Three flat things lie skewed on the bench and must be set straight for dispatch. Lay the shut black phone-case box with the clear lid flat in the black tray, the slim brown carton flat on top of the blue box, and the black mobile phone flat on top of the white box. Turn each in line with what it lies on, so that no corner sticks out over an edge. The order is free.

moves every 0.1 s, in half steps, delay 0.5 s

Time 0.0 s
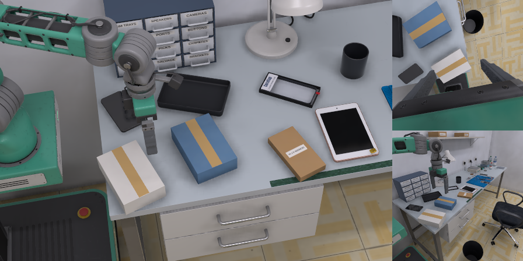C551 R455802497500600500517500402110e367733526

hold
R506502503500502500500
R512506507500504497500
R529514519502508493500
R546522531502512487500
R565532543501518483500
R580540554502524479500
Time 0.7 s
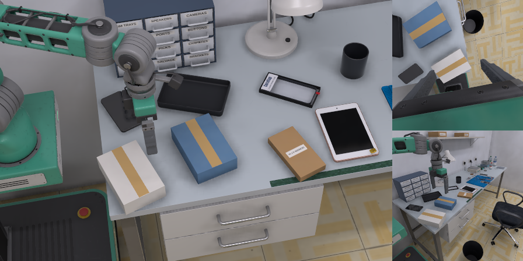C551 R455802497500600500517500402110e367733526

R591544560502526476500
R597546563501528475500
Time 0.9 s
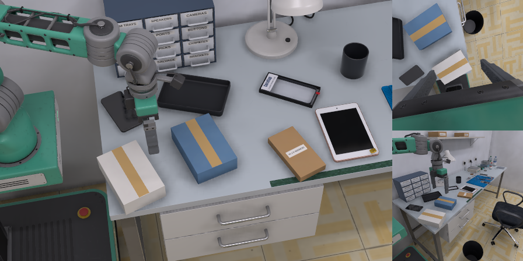C551 R457802498501600500516500401110e367733526

R598546564498528474500
R598546564497528473500
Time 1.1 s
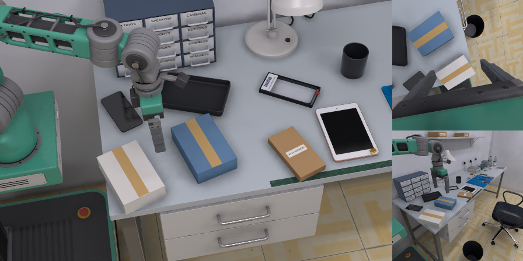C551 R462805502506600500511500401110e368733526

R598544561495528472500
R598544561495528472500
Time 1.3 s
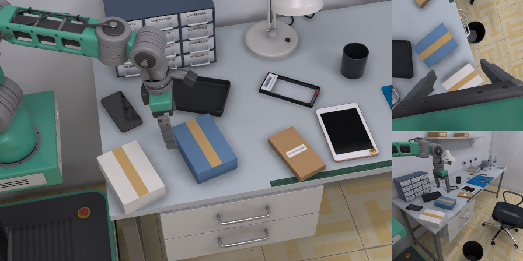C551 R470809507513599500502500400110e370734526

R597546560494528473500
R598544561492528474500
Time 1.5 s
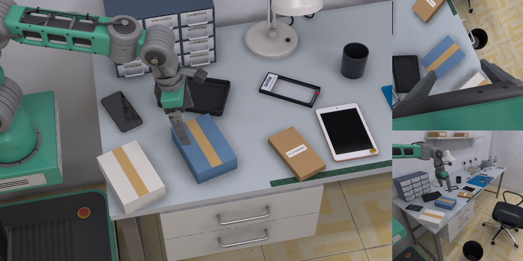C551 R480814514520598498492500400110e374735527

R599546556490528474500
R600550551488528476500
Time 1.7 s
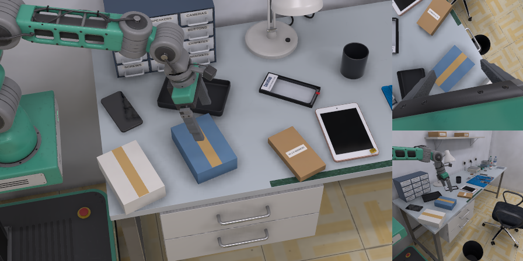C551 R490818520528596494482499402110e378737529

R598558540488528476500
R597562527488526476500
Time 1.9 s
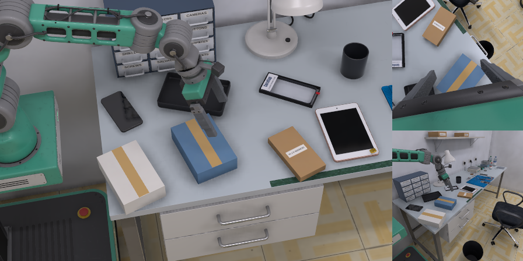C551 R499823526536593490473500404110e383739531

R587564511487524477500
R577562497487522480500
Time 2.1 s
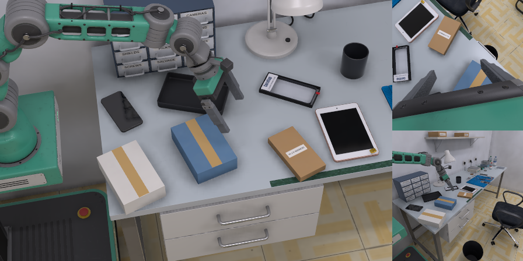C551 R509827532541589483463500407110e390743535

R561556486488520484500
R547548480491516487500
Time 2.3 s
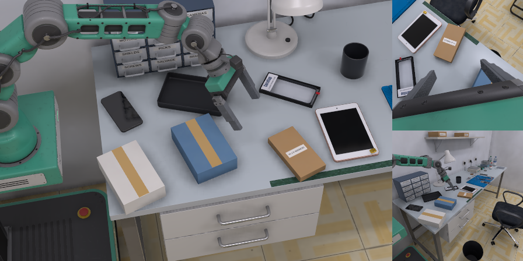C551 R519832537546585476454499411110e398749540

R530534480493510490500
R517520486
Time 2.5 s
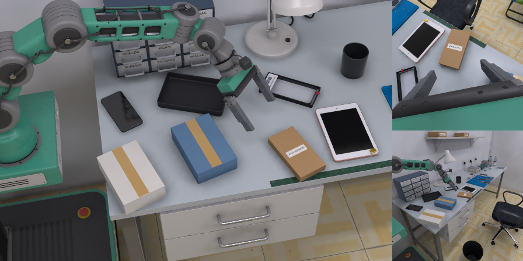C551 R528839539550581468446500416110e407757546

R509510492
R504506496499500499500
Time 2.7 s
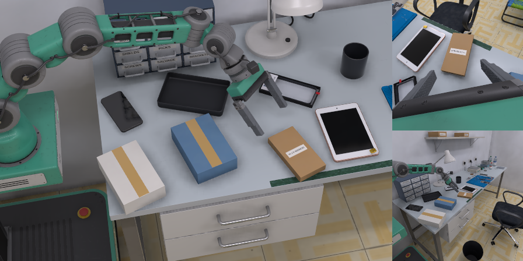C551 R536845539551576461440500420110e414767550

hold
hold
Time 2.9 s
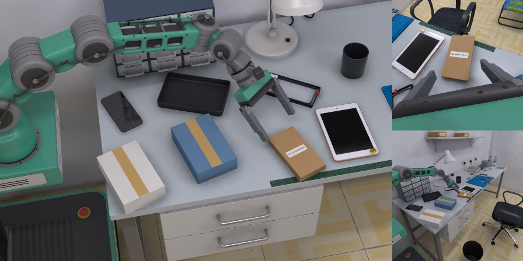C551 R540850537552574456436500423110e419776553

hold
R504506496
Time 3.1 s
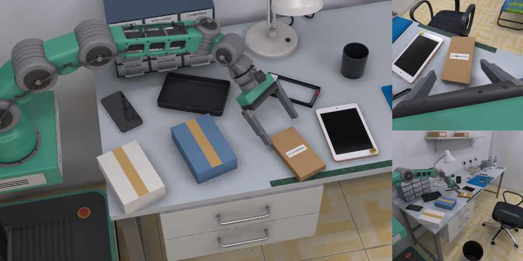C551 R541851536552572455435500424110e420779553

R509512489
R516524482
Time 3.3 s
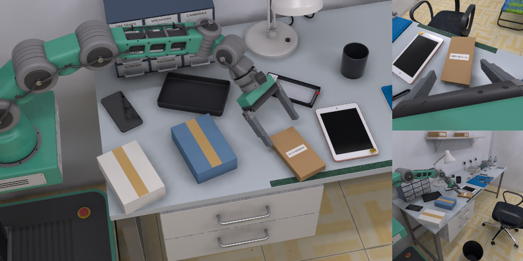C551 R541852535553572455435500424110e421780553

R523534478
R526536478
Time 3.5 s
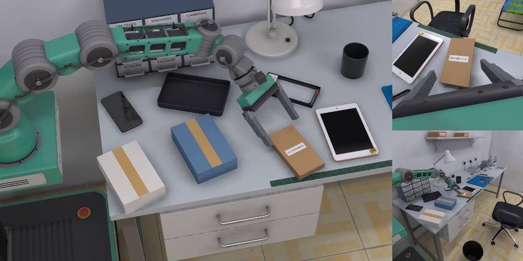C551 R541852535553572455435500424110e421780553

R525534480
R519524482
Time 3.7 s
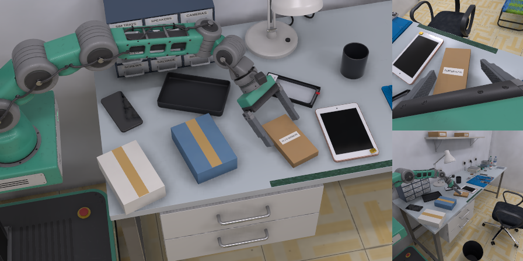C551 R542852535553572455435500424110e421781553

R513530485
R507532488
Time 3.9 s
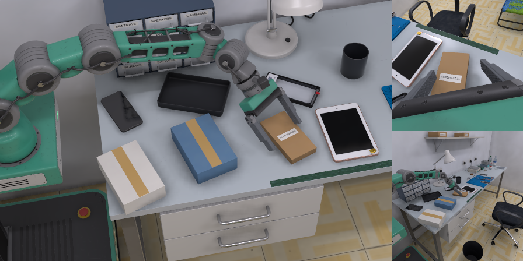C551 R544855533553572455435500424110e422783552

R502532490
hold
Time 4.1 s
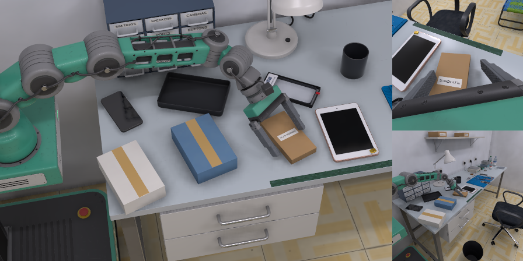C551 R547858531553572455435500424110e424788551

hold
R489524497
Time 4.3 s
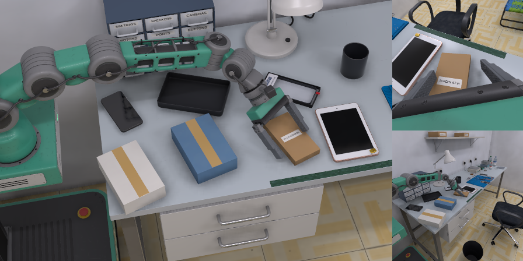C551 R549859529554571455435502424110e426791550

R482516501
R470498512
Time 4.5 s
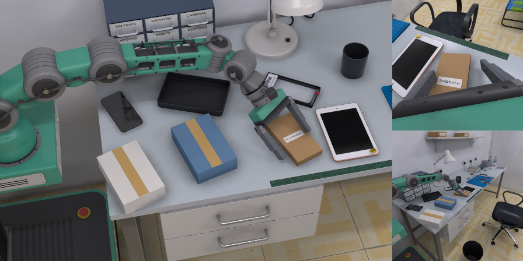C551 R550859529555571456435504424110e426792550

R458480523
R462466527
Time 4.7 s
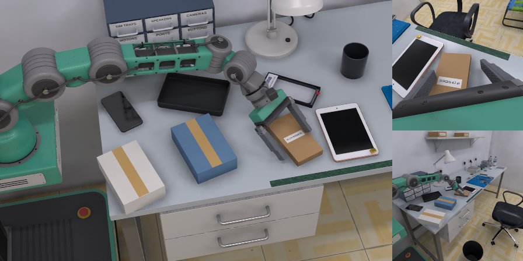C551 R550859529556571457435504424109e426792550

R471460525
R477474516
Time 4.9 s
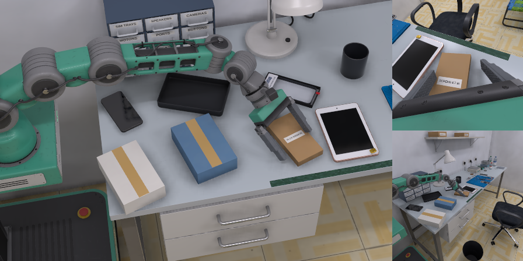C551 R550859529556571456435504424110e426792550

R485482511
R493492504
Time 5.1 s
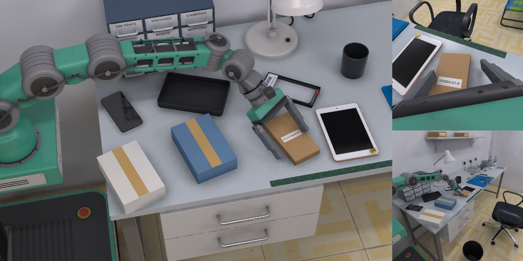C551 R547858530554571456435502424110e425789550

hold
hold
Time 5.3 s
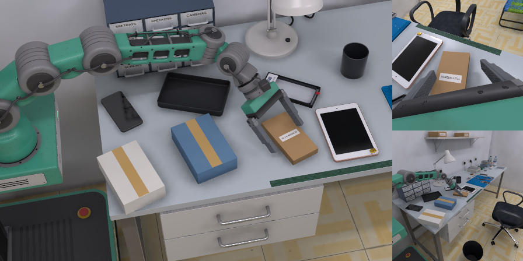C551 R544854533554571455435501424110e423784552

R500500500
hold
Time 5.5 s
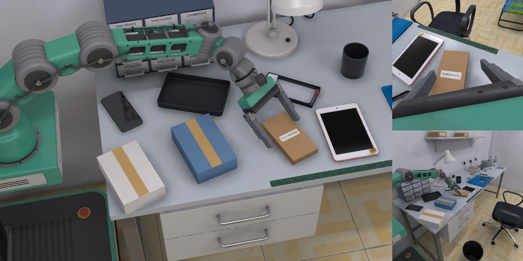C551 R542852535553572455435500424110e421781552

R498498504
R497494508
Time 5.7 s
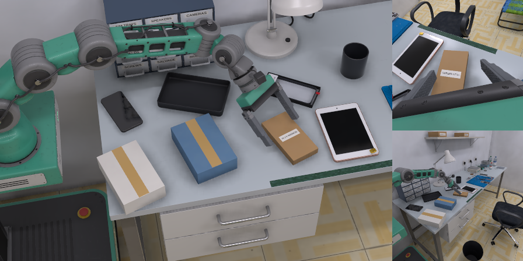C551 R541851535553572455435500424110e421780553

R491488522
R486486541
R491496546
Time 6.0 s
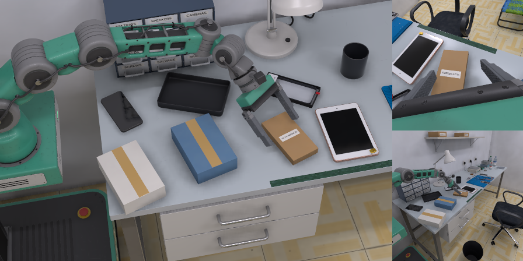C551 R541851535553572455435500424110e421780553

R505518531500498500500
R520536509
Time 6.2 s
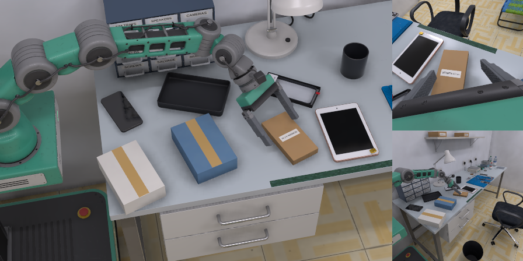C551 R541851536553572455435500424110e421780553

R527542488
R529542478
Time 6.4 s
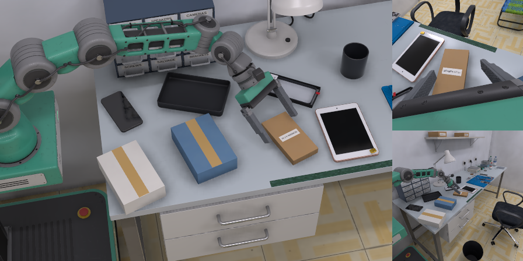C551 R540850538553572455435500424110e420779554

R528536477
R523528481
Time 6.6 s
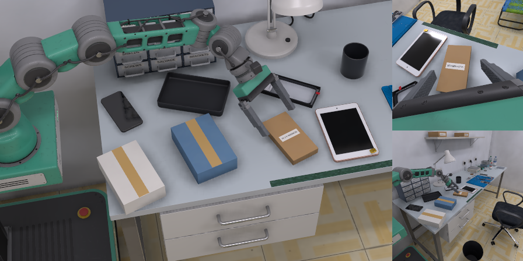C551 R539850543553572455435500424110e419779556

R519522485
R513516491
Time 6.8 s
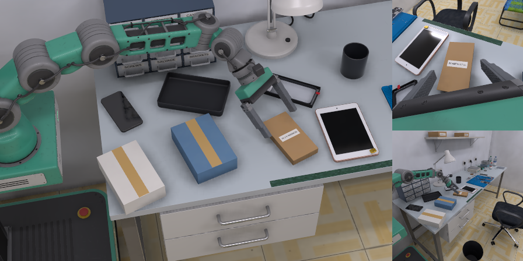C551 R542853543553572455436500424110e421783557

R509510495
R504506496
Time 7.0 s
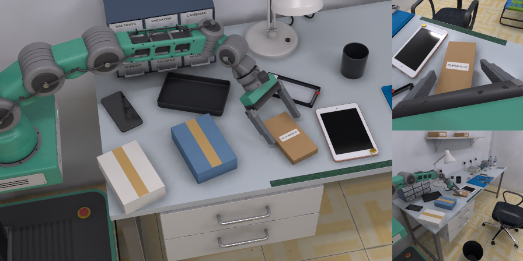C551 R544858541553572455435500424110e423788556

hold
hold
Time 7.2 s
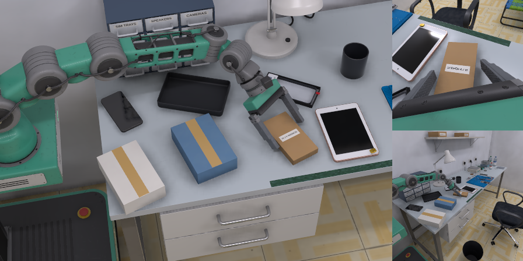C551 R547861539553572455435500424110e425793555

hold
hold
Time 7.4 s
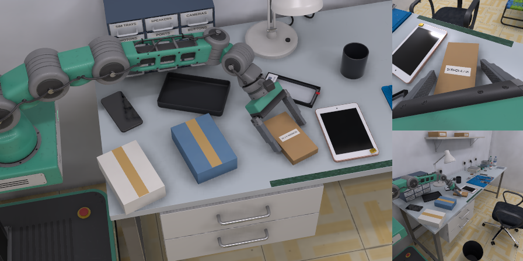C551 R548862538553572455436500424110e426796555

R500500500500500500467
hold
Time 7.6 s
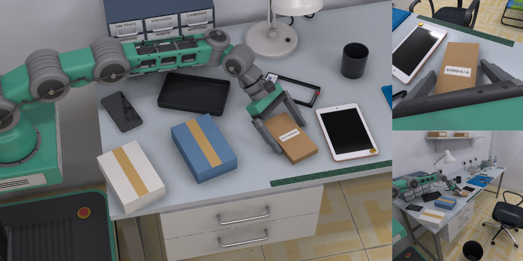C551 R548863538553572455436500423110e426797555

hold
hold
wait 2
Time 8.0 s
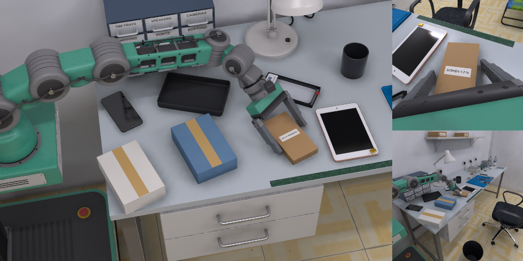C551 R548863538553572455436500423110e426797555

hold
hold
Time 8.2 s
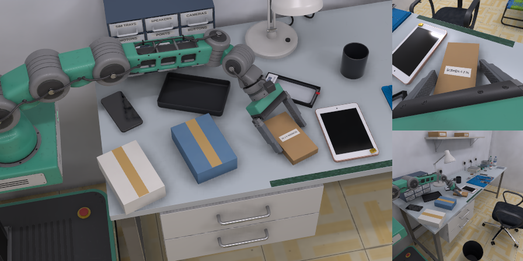C551 R548863538553572455436500423102e426797555

R500500500500500500492
hold
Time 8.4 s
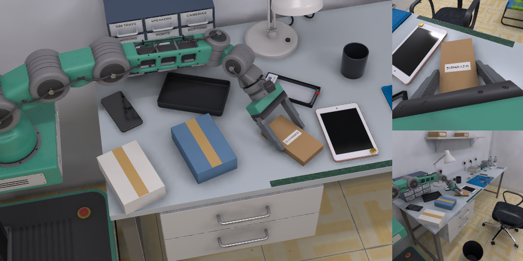C551 R548863538553572455436500424084e426797555

hold
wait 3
R500500500500500500504
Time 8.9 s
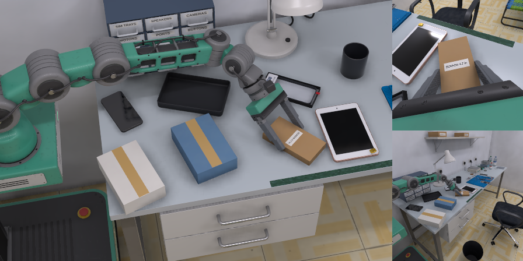C551 R548863538553572455436500423082e426797555

hold
hold
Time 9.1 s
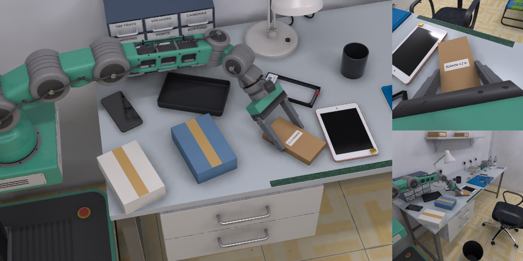C551 R548863538553572455436500423082e426797555

R499496501
R496488504
R491474508
R484464509500502500500
R473452512500506500500
R456446511500510500500
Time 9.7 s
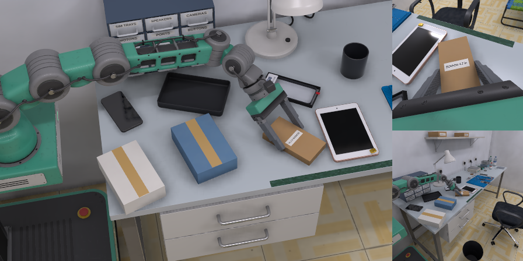C551 R548863538553572455436500423081e426797555

R433444508500516500500
R414448499501520501500
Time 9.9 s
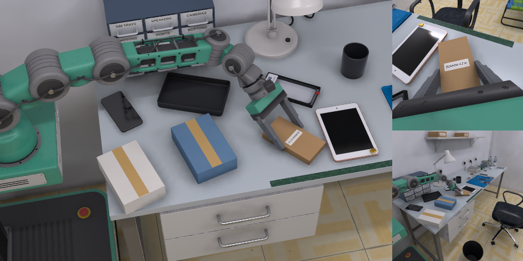C551 R548862538553572455436500423082e426796555

R400458492500522503500
R391470486500524503500
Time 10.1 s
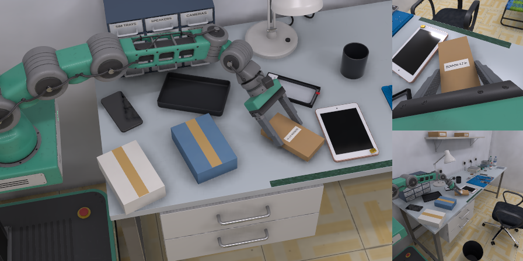C551 R546858539553572455435500424082e425792555

R387484482500524503500
R386492478499524501500
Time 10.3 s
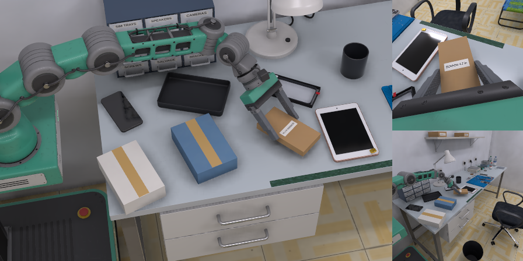C551 R543853540552571453433500426082e422786556

R386498475499524501500
R392500475500524503500
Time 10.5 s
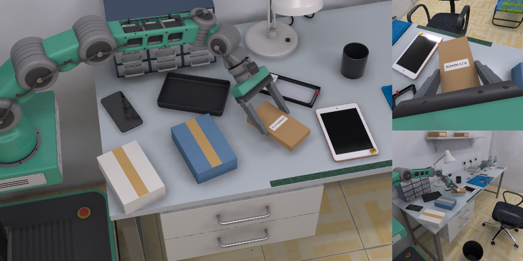C551 R534848541549571451429501430082e418778557

R403502478500522503500
R416504483500518503500
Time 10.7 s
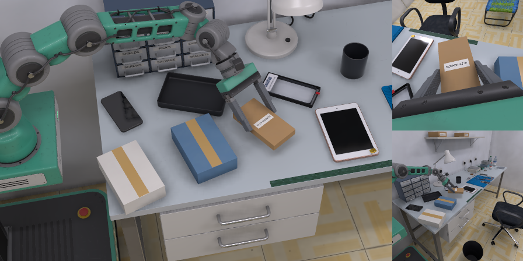C551 R524844539545572447424501435082e412769557

R433506486500514500500
R448506488500512500500
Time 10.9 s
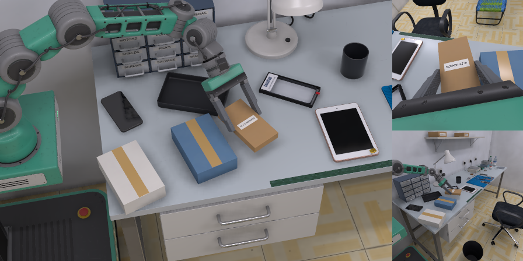C551 R512843537541572444419501442082e407763556

R466508493
R480508497
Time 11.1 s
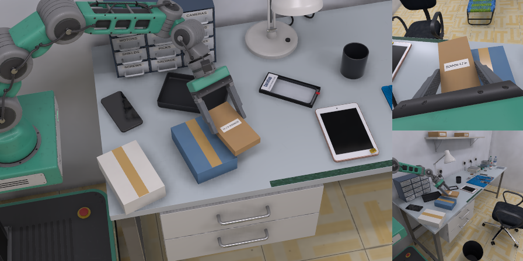C551 R502843535537572441415501448082e402759556

R492506497
hold
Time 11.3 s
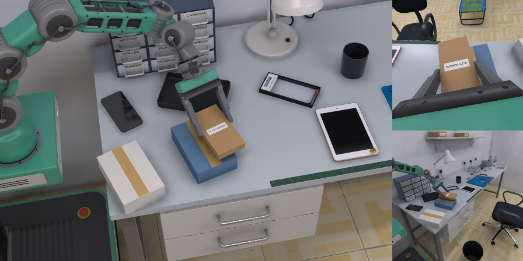C551 R493844533533572438412500453082e398756555

R500500500
hold
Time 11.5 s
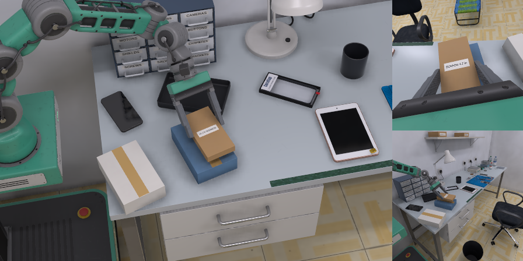C551 R487844532531572437410501457082e395754554

hold
R500508500
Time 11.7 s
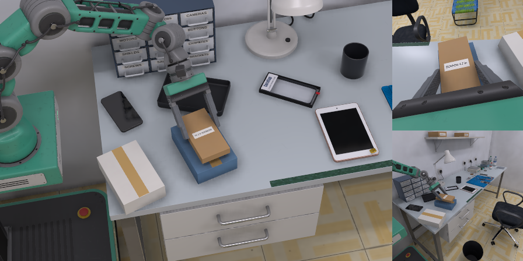C551 R485845531529572437409500458082e394754554

R500514500
R500520500
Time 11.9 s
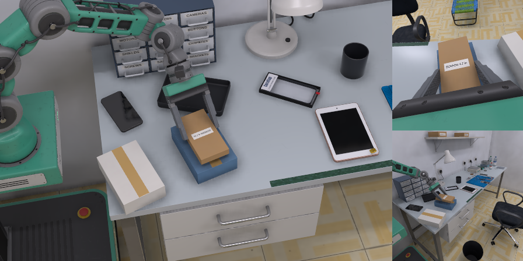C551 R485845531529572437409500458082e394753554

R501520501
R500516500
R500508500
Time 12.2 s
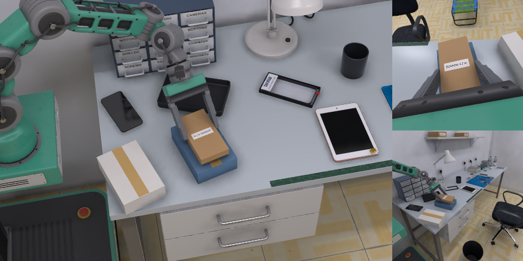C551 R485845531529572437409500458082e394753554

hold
R500502500
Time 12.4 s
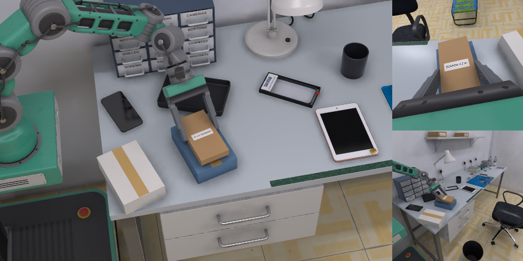C551 R485847531529572437409500458082e395754554

hold
hold
